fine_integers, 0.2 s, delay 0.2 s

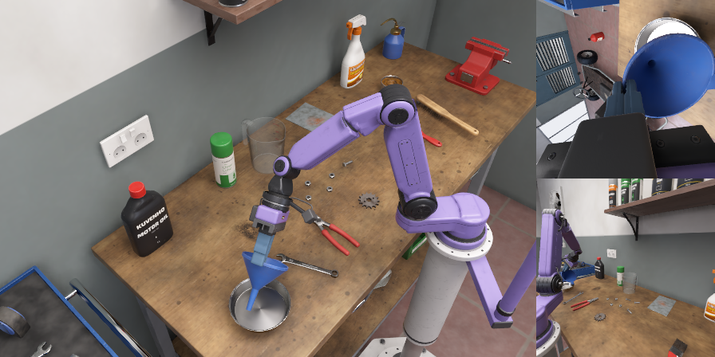R 515 124 178, 33 62 -71, -30 -65 -70, 5. Camera 494 779 1101, -1 -70 -71, -100 4 -3
51539,12442,17823,-23184,5383,-2575,462

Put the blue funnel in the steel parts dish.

51627,14048,17238,-22775,5892,-2617,0
